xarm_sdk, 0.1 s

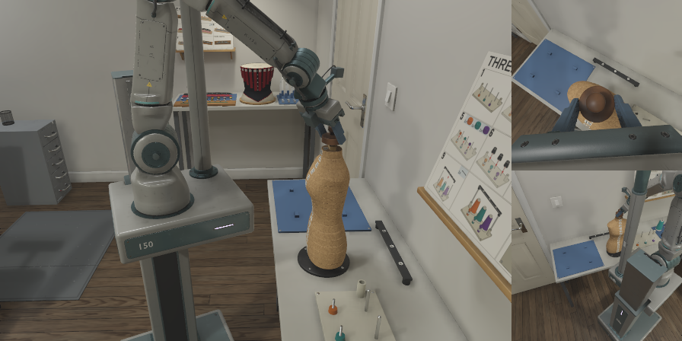R 178 440 402, -13 52 -84, 97 24 0, 55. Base. Camera 966 -104 740, -84 35 -42, 39 92 -2
arm.set_servo_cartesian([177.9, 439.8, 402.2, 179.9, -32.6, 104.2])
arm.set_gripper_position(423)
base.move(0.0, 0.0, 0.0)

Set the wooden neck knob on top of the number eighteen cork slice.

arm.set_servo_cartesian([177.9, 440.0, 396.1, 179.9, -32.6, 104.2])
arm.set_gripper_position(360)
base.move(0.1, 0.0, 0.0)
